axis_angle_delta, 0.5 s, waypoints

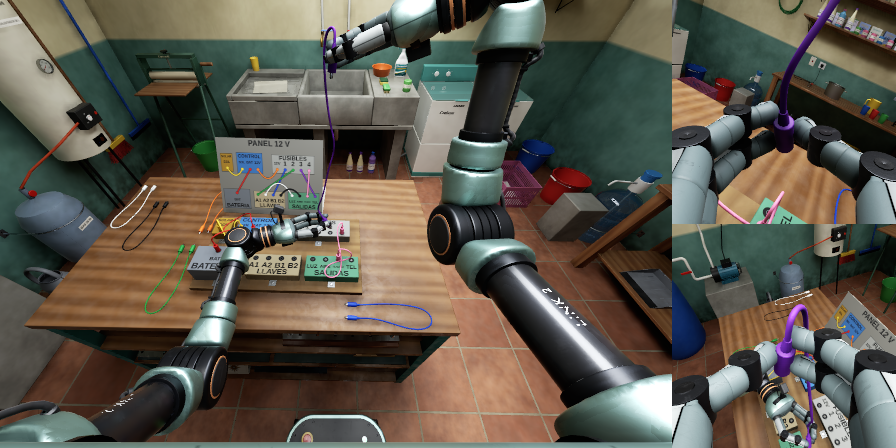R 583 0 639, 28 87 -40, 94 -33 -6, 5, tips 0 -12 145, 12 9 146, -12 11 147. L 611 34 223, 32 -95 2, -90 -29 33, 8, tips 0 14 145, 12 -11 146, -12 -12 147. Base. Head 0 48. Camera 134 0 746, 67 0 -74, 0 -100 0

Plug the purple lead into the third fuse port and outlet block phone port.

right position: 0.0 0.0 0.0; gripper: 0.0; thumb: 0.0 1.7 -0.9; index: 0.0 -1.2 -0.5; middle: 0.0 -1.6 -0.7
left position: 0.0 0.0 0.0; rotation: 0.97 0.16 0.19 0.1; gripper: 0.0; thumb: 0.0 -0.9 -0.4; index: 0.0 0.7 -0.3; middle: 0.0 0.7 -0.3
base: 0.0 0.0 0.0
